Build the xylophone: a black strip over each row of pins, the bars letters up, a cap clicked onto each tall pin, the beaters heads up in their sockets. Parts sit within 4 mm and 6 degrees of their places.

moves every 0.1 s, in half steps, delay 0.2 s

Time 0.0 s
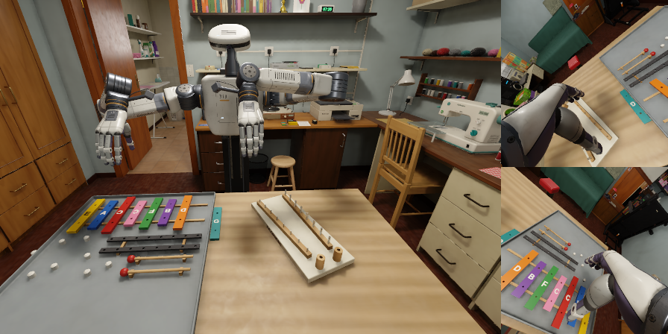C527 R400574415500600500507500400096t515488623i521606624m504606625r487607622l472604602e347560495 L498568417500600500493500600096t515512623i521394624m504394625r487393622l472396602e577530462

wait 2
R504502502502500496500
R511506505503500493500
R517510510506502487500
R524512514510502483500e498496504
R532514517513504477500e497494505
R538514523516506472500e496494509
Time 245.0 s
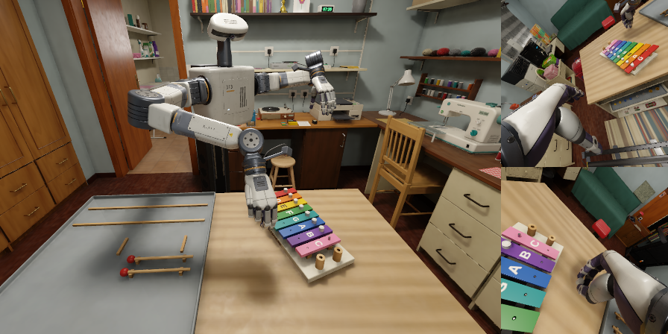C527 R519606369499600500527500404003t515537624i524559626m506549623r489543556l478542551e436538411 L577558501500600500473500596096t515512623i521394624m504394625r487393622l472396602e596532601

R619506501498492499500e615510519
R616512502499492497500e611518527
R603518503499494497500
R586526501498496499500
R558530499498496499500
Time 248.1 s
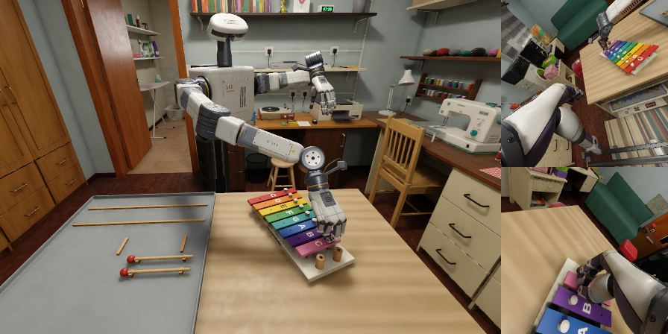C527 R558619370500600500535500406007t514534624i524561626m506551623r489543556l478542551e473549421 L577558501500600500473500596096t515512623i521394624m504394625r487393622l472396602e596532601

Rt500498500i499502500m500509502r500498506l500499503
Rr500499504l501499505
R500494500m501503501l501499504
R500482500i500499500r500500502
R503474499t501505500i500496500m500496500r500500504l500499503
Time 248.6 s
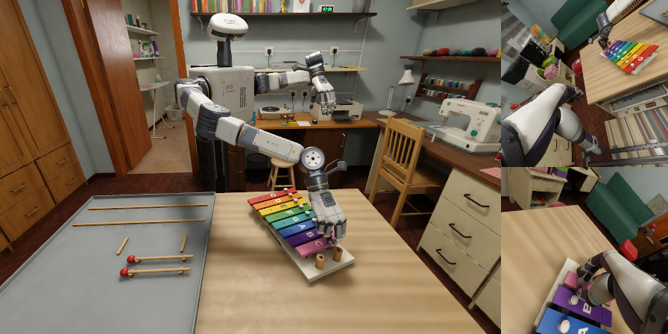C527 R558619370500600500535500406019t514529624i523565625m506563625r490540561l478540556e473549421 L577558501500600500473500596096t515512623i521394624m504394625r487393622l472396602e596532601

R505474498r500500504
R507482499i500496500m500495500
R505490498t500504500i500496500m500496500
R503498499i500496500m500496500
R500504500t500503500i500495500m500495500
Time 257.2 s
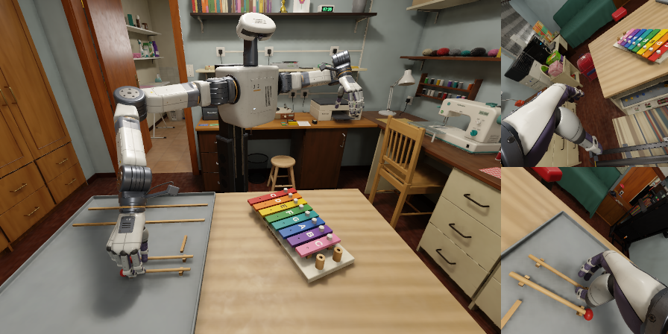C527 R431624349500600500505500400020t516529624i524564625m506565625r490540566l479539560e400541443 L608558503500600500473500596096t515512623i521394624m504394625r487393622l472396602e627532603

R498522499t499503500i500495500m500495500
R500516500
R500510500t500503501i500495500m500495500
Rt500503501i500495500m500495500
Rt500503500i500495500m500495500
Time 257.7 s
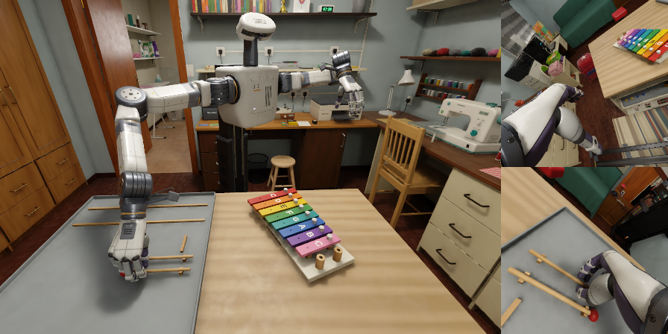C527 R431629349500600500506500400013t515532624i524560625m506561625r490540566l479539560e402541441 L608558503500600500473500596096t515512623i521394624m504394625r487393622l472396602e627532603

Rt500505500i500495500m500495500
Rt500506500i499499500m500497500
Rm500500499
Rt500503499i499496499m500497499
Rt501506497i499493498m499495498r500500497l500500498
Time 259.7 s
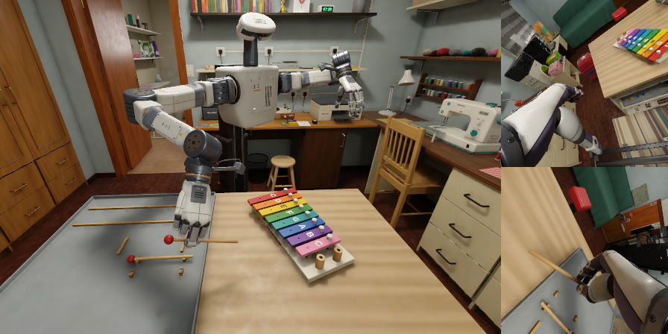C527 R473599348459591494531508405004t515536624i524555625m506555626r490541558l478541553e421539425 L608558503500600500473500596096t515512623i521394624m504394625r487393622l472396602e627532603

R615476500491480533500
R615478500491480533500
R615480502491478533500
R615478500489478532500
R615478502487478532500e616490485
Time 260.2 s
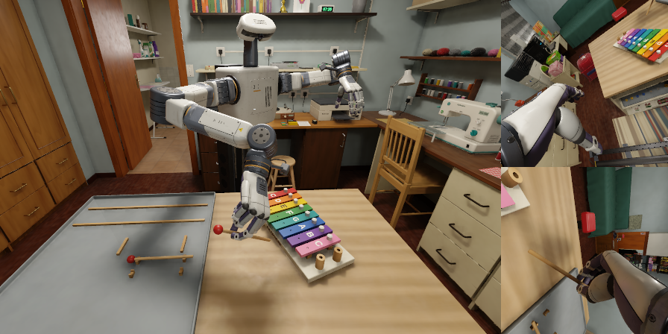C527 R497594347439577481543512410004t515536624i524555625m506555626r490541558l478541553e441536416 L608558503500600500473500596096t515512623i521394624m504394625r487393622l472396602e627532603

R615478502485478531500e619486493
R615476502485478531500
R611480500484480530500t500507498i499497499m500496498r500501499l500501499
R608484501484480528500
R598494500483482525500
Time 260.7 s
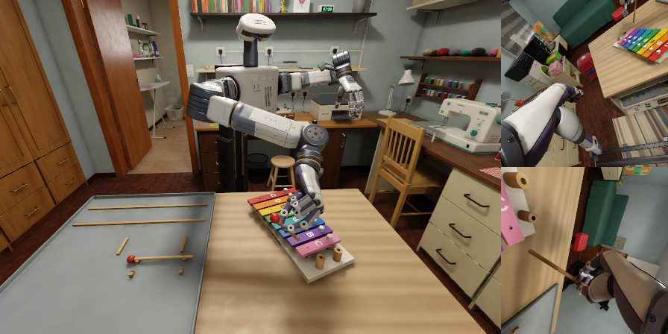C527 R525587347426555461555515418004t515536624i524555625m506555626r490542558l478541553e470534413 L608558503500600500473500596096t515512623i521394624m504394625r487393622l472396602e627532603

R581502501486484520500
R559510502489488515500
R531520499494492508500
R512522499
R501514498
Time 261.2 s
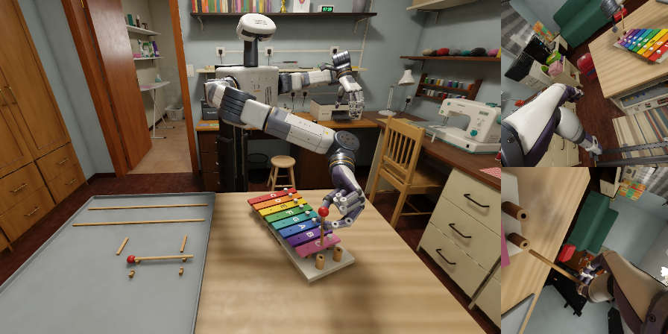C527 R546587346424536446562517424004t515536624i523555626m506555626r490542557l478541552e494538417 L608558503500600500473500596096t515512623i521394624m504394625r487393622l472396602e627532603

hold
hold
hold
R500496500
R499492497
hold
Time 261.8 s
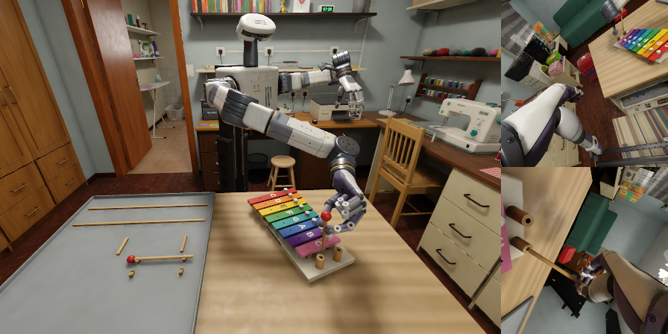C527 R546589346424536445563517424004t515536624i523555626m506555626r490542557l478541552e494539417 L608558503500600500473500596096t515512623i521394624m504394625r487393622l472396602e627532603

hold
hold
R500512500
R499524497
R497524496
R496514494
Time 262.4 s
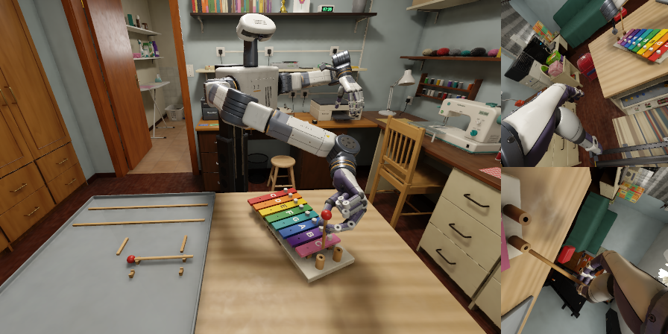C527 R546589346424536445563517424004t515536624i523555626m506555626r490542557l478541552e494540417 L608558503500600500473500596096t515512623i521394624m504394625r487393622l472396602e627532603

R496508494
R497506492
R495506491
R495506491497500501500
R498506495494500504500e507502503
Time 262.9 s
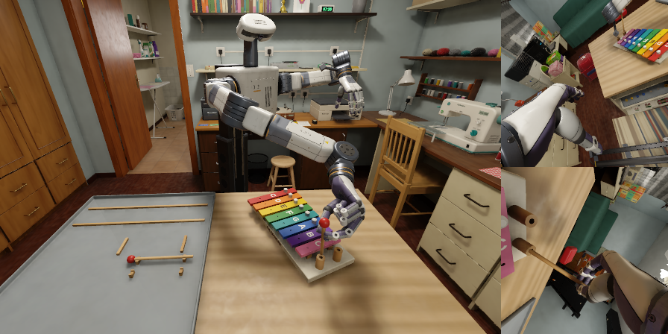C527 R545592344424536445563517424004t515536624i523555626m506555626r490542557l478541552e494541418 L608558503500600500473500596096t515512623i521394624m504394625r487393622l472396602e627532603

R502504501488500506500e515502505
R506500510482500509500
R508500515478500509500
R507500512483500507500
R504500506
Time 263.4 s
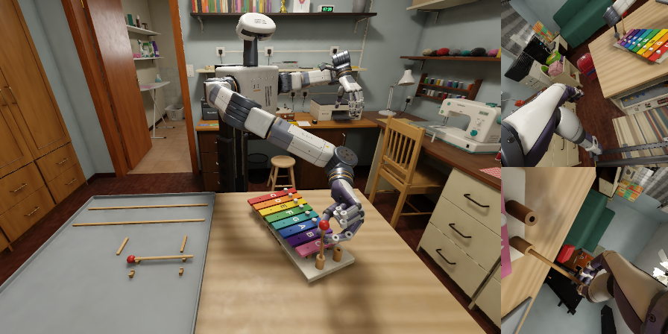C527 R545593344423529443562514423004t514536624i523555626m506555626r490542557l478541552e496542418 L608558503500600500473500596096t515512623i521394624m504394625r487393622l472396602e627532603

hold
hold
hold
R507502514490500506500
R514504527480500510500
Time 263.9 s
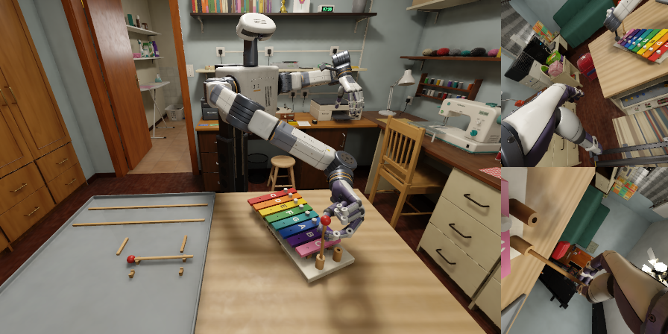C527 R545593345422522441562510422004t514536624i523555626m506555626r490542557l478541552e498543419 L608558503500600500473500596096t515512623i521394624m504394625r487393622l472396602e627532603

R519508535476498513500
R517504530477500511500
R512504526481500511500
R508504520485500508500
R506502512
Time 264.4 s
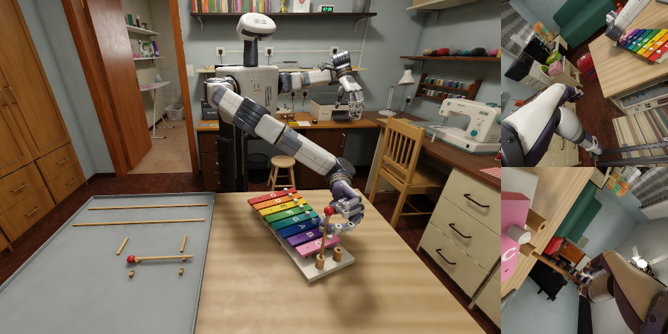C527 R549593352421505439561502421004t514536624i523555626m506555626r490542557l478541552e504547422 L608558503500600500473500596096t515512623i521394624m504394625r487393622l472396602e627532603

hold
hold
hold
R501510503497500501500
R501520503
R501530503
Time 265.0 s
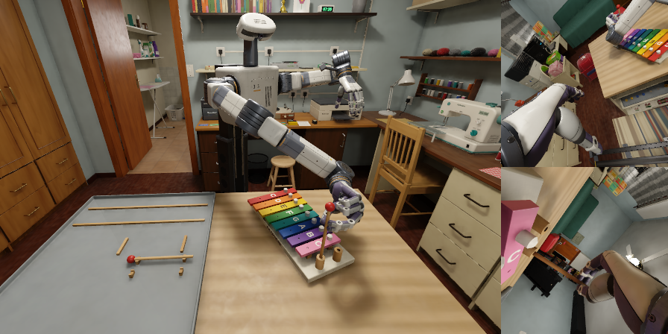C527 R549593353421501439561501421004t514536624i523555626m506555625r490542557l478541552e505548423 L608558503500600500473500596096t515512623i521394624m504394625r487393622l472396602e627532603

R502530501
R502524501
R500516500
hold
hold
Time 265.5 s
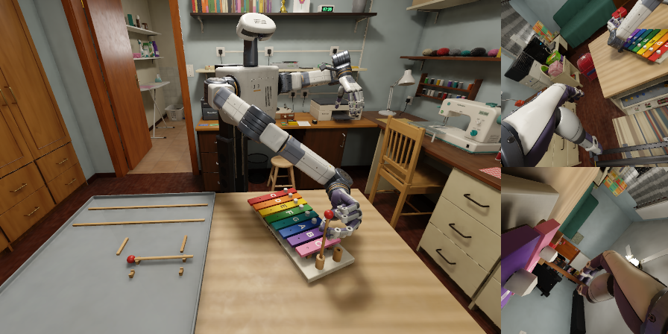C527 R550599354421500439561500421004t514536624i523555626m506555625r490542557l478541552e507553425 L608558503500600500473500596096t515512623i521394624m504394625r487393622l472396602e627532603

hold
Rt500504499i500499500m500498499
Rt501500500i500499500m500499500
Rt500498500i500502500m500502500
Rt500496500i500504500m500504500
Rt500490500i501514500m500513500r500500502l500500502
Rt500489500i500513500m500513500l500499504
Rt501493500r500498506
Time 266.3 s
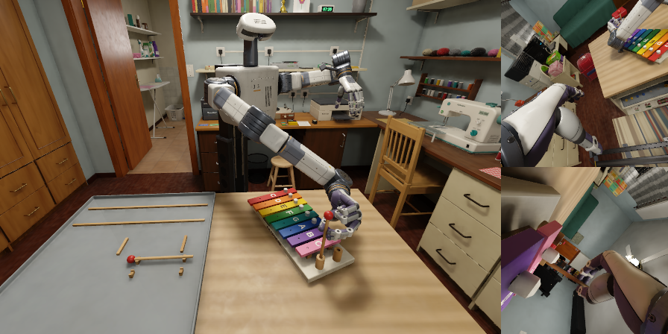C527 R550600354421500439561500421010t514533624i524558626m507558626r490542557l478541552e507554425 L608558503500600500473500596096t515512623i521394624m504394625r487393622l472396602e627532603

Rl501498503
Rr500500503l501499503
Rr500500502l501499503
R506500505r500500502
R519498516r500500502
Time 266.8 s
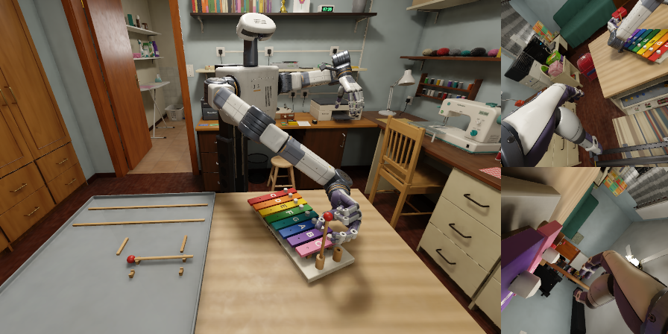C527 R550600354421500439561500421031t515524624i524570626m507570626r490541563l478539558e507554425 L608558503500600500473500596096t515512623i521394624m504394625r487393622l472396602e627532603

R537492529r500500502
R552482540
R549458537
R535424528
R512398512501502498500
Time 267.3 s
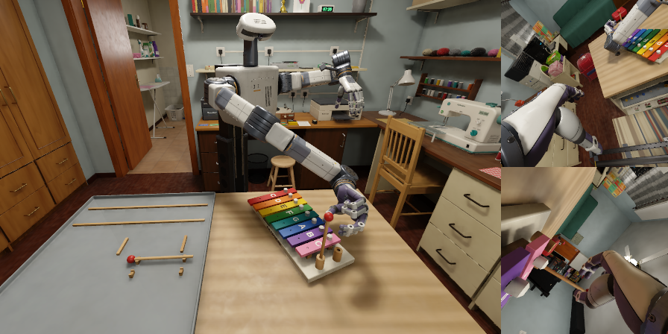C527 R557598359421500439561500421031t515524624i524570626m507570626r490541566l479539559e512554428 L608558503500600500473500596096t515512623i521394624m504394625r487393622l472396602e627532603

R491388505502502496500
R461404499507506490500t500505499i500497499m500497499
R428434497514510480500t501519495i499490497m499491497r500500498l500500499
R401464495520514472500t500507499i500496499m500496499r500499500l501500500
R390480494522516468500t502519494i499490498m499491497r500500498l500500499
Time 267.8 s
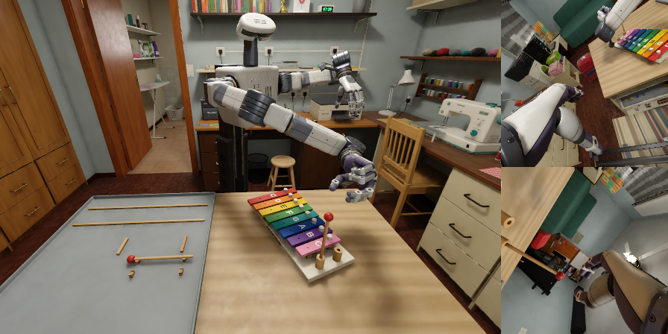C527 R554574362419508441559500419021t515530623i523566625m506566624r490541566l479539559e503538421 L608558503500600500473500596096t515512623i521394624m504394625r487393622l472396602e627532603

R387488495522516468500t500497501i500502501m500500501r500500501l500500501e381476465
R389492496520516467500t501511496i499495499m500494498r500500498l500500499e381480474
R389492496519516465500t499488504i501504502m501504502r500500501l500500501e380482482
R387494495519516465500
R387494495518516467500
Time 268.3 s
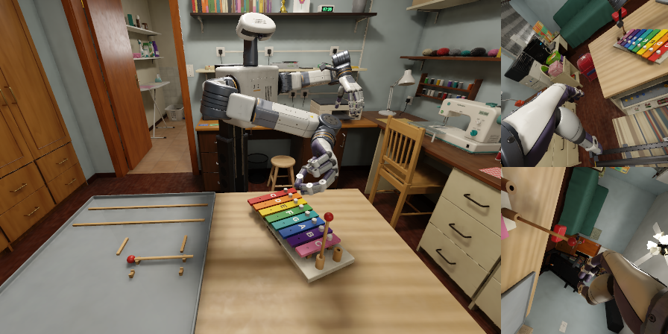C527 R527572362420540455548500413004t516541621i523560624m506560623r490540565l478539558e474532413 L608558503500600500473500596096t515512623i521394624m504394625r487393622l472396602e627532603

R387496495518516467500
R387496495516516466500
R387496495515516465500
R387496495515514465500
R385496494513514464500
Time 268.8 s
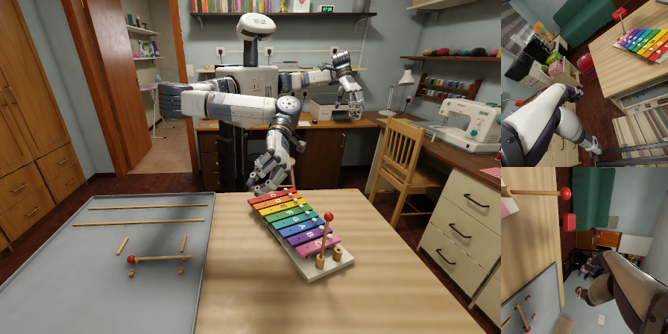C527 R502572361430565471538500407019t515530624i524564626m507564625r490540566l478539559e449532414 L608558503500600500473500596096t515512623i521394624m504394625r487393622l472396602e627532603

R385496494513516464500
R386496497511516463500
R386496497511516463500
R385496496509514462500
R385502496509514462500
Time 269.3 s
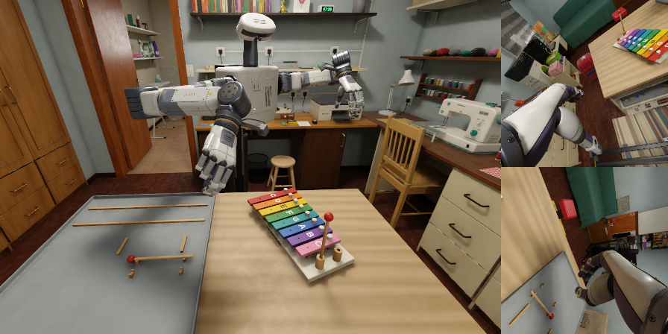C527 R472572361453588488525500403019t515530624i524564626m507564625r490540566l478539559e415536429 L608558503500600500473500596096t515512623i521394624m504394625r487393622l472396602e627532603

R385512496507514463500
R386528497507514463500e432526578
R393548497506514465500e442530574
R406570497504512469500e452526568
R421590498503510475500e464520556
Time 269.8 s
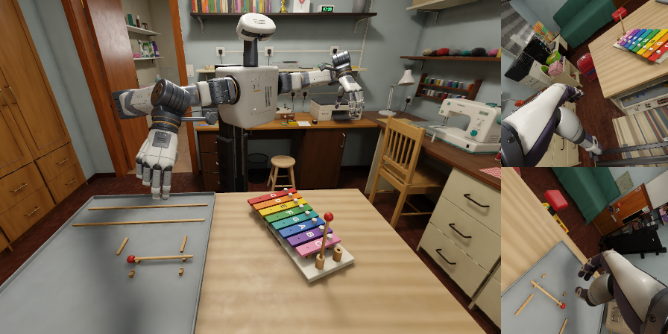C527 R446577360482598498513500401019t515530624i524564626m507564625r490540566l478539559e397542447 L608558503500600500473500596096t515512623i521394624m504394625r487393622l472396602e627532603

R436604498502508481500
R454612498501506485500
R470614499501504489500
R479614501501504494500e499502502
R488604501499502497500e506506492
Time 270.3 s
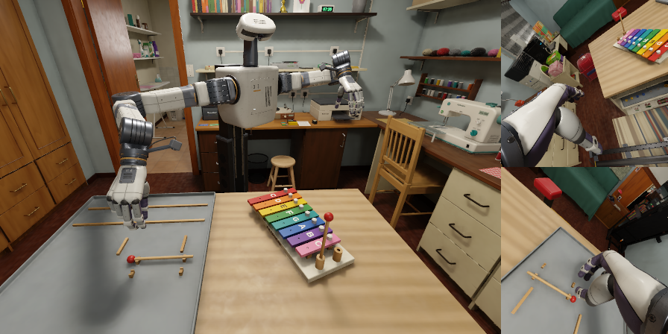C527 R432599360498600500507500400019t515530624i524564626m507564625r490540566l478539559e391545456 L608558503500600500473500596096t515512623i521394624m504394625r487393622l472396602e627532603

R496588500 Le501502498
R500568500
R500552500500500500500
R500530500
R500514500
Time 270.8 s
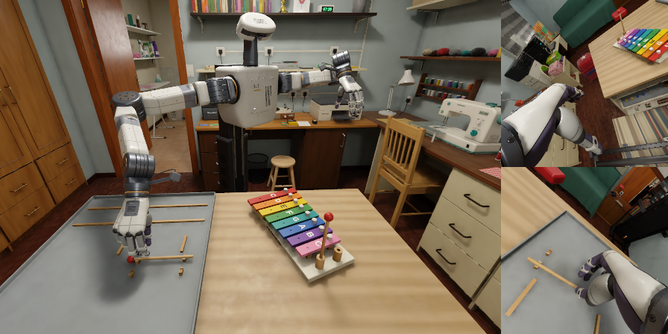C527 R430621360500600500506500400019t515530624i524564626m507564625r490540566l478539559e392546455 L608558503500600500473500596096t515512623i521394624m504394625r487393622l472396602e627532603

hold
hold
R500510500
R501520498
R501526498
R501522498t500505500i500494500m500496500
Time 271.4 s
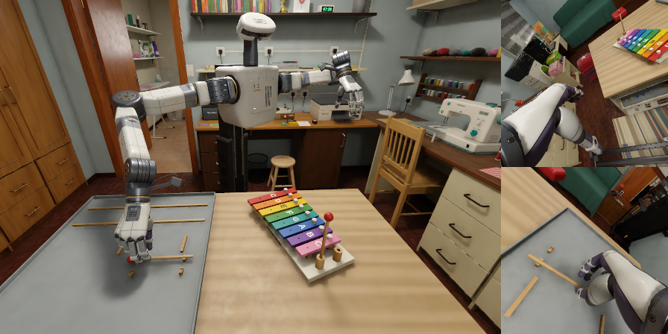C527 R430625360500600500505500400019t515530624i524564626m507564625r490540566l478539559e394545452 L608558503500600500473500596096t515512623i521394624m504394625r487393622l472396602e627532603

R502516501
R502510501t500505500i500494500m500496500
Rt500504500i500494500m500496500
Rt499504500i500494500m500496500
Rt499504500i500493499m500496500
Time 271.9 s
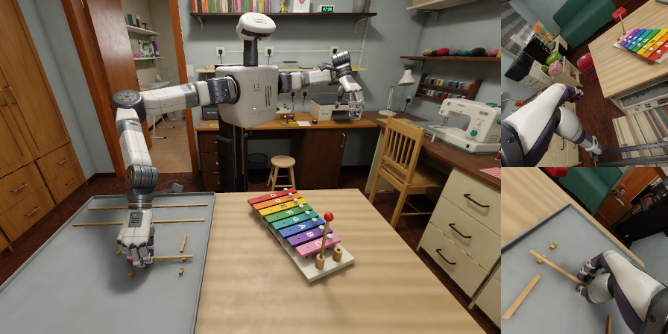C527 R431629360500600500506500400010t516534624i524558626m507561625r490540566l478539559e395545451 L608558503500600500473500596096t515512623i521394624m504394625r487393622l472396602e627532603

Rt500499500i499499499m500495500
Rm500495500
Rt500503499i499496499m499500500
Rt500509498i499494499m499499499r500500499l501500499
R500492500t500511497i499493498m499498498r500500497l501500497
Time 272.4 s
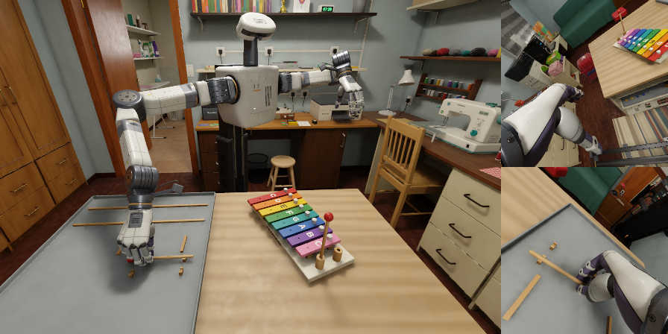C527 R431629360500600500505500400006t515534625i524556626m507555626r490540566l478539559e395545451 L608558503500600500473500596096t515512623i521394624m504394625r487393622l472396602e627532603

R500476500m500497498
R503454499500498500500r500500497l501500497
R511434501499496502500r500500497l501500498
R530424501501492507500m500496498l500500498
R561422503502486514500r500500497l500500498
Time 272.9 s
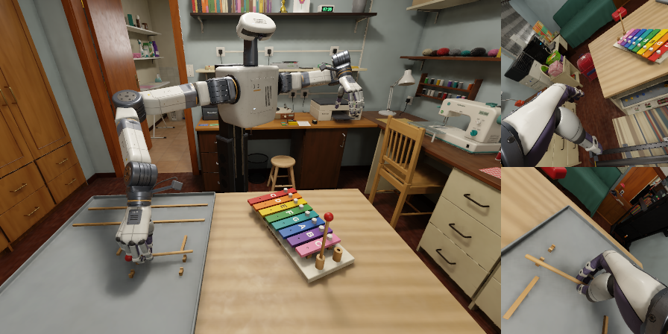C527 R431625360500600500506500400003t514537625i524554626m506556625r490540563l479539556e394545452 L608558503500600500473500596096t515512623i521394624m504394625r487393622l472396602e627532603

R588430502501480521500
R605440504501476525500r500501498l500501498
R613452505500476527500
R619460506498474528500
R622466505497472530500r500501499l500501499
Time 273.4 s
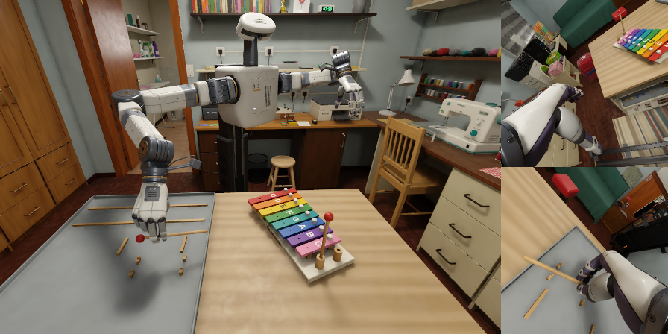C527 R445607360487599500518502402003t514537625i524554626m507556625r490540559l479539553e396542448 L608558503500600500473500596096t515512623i521394624m504394625r487393622l472396602e627532603

R620472504495472529500
R621474507495472529500
R621474507493474528500
R621474507492474527500e594478438
R620474509490472526500e598476443
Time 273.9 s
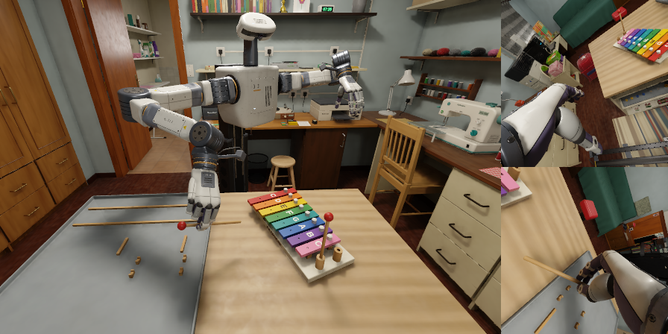C527 R477598362463592490541507409003t514537625i524554626m507556625r490542558l478541552e416537428 L608558503500600500473500596096t515512623i521394624m504394625r487393622l472396602e627532603

R618474508490472526500t502509498r499501499e601472451
R620474509488472525500
R618476508485474526500
R617476510486474524500
R619476510486472524500
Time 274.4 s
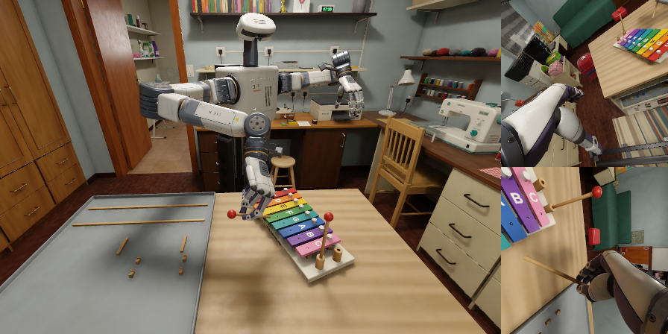C527 R503592362448582474557510419004t514536625i524554626m507556625r490542557l478541552e436532418 L608558503500600500473500596096t515512623i521394624m504394625r487393622l472396602e627533603

R617474510483472523500
R617476510481472522500e610484493
R616476509481472522500e606482500
R616476509481472522500e606486506
R616476509479472521500e605490512
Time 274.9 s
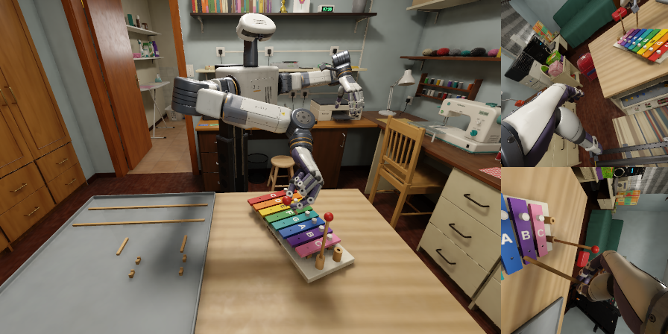C527 R531585364442565451572514432004t514536625i524554626m507556625r490542557l478541552e462529413 L608558503500600500473500596096t515512623i521394624m504394625r487393622l472396602e627532603

R614478508478472518500e600494517
R614478503476472517500e593494523
R587490486478476514500
R542510454484480510500t502509497i499496499m499495498
R499530433491488505500
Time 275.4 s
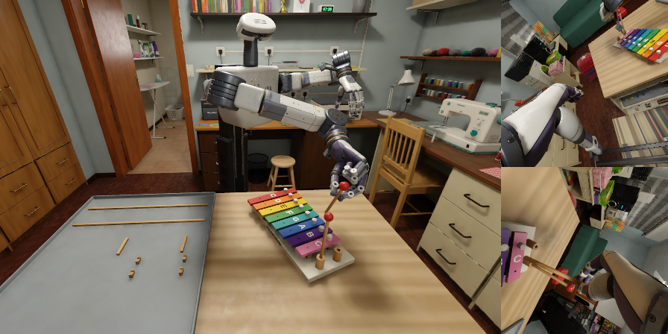C527 R563578364447542426584517449004t514536625i524554626m507556625r490542557l478541552e491526417 L608558503500600500473500596096t515512623i521394624m504394625r487393622l472396602e627532603

R476542433
R475544455
R486540478
R495530496
hold
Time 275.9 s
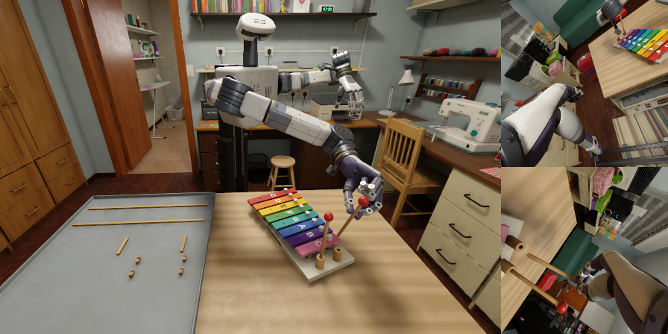C527 R563585352451536421587517454004t515536625i524555626m506556625r490542557l478541552e491532417 L608558503500600500473500596096t515512623i521394624m504394625r487393622l472396602e627532603

hold
hold
hold
R500500500499500502500
R504504502
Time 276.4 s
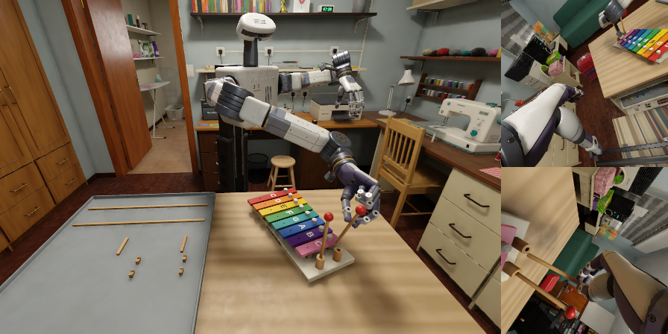C527 R562589351451536420587517454004t515536625i524555626m506556625r490542557l478541552e490534416 L608558503500600500473500596096t515512623i521394624m504394625r487393622l472396602e627532603

R507512503498500499500
R510516503499500497500
R505514498
R503508495
R499506493
